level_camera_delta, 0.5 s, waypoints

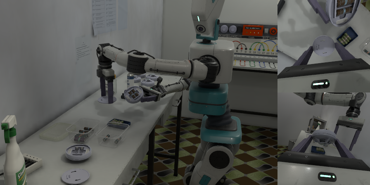R -14 524 1604, -58 -15 -80, -78 -17 60, 102. L -159 539 1613, 2 100 6, 43 5 -90, 98. Base. Camera 648, 0 30 95, 100 -2 0

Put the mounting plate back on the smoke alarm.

R500500500500500500490 L569431469542502481490 B500500500
